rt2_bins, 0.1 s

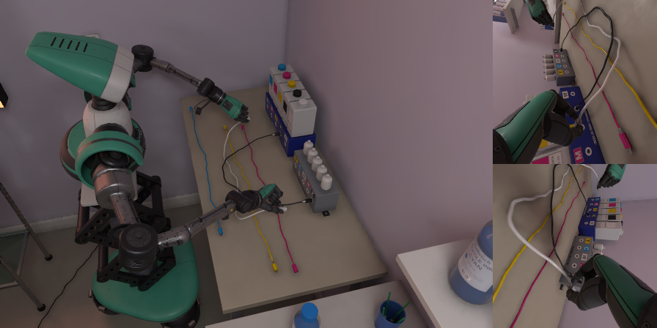R 548 -310 101, 70 -23 -67, 31 95 -1, 2, tips 15 34 124, 16 58 126, 7 45 63, -10 43 56, -22 42 51. L 549 201 103, 69 21 -69, -28 96 1, 2, tips 15 -34 124, 16 -58 126, 7 -45 63, -10 -43 56, -22 -42 51. Base. Camera 237 -1101 1138, 17 69 -70, 97 -24 -1

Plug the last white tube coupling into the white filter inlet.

0 135 139 127 128 128 142 255 128 128 128 128 128 128 128 128 128 128 128 128 128 128 128 135 117 127 128 128 114 255 128 128 128 128 128 128 128 128 128 128 128 128 128 128 128 128 128 128
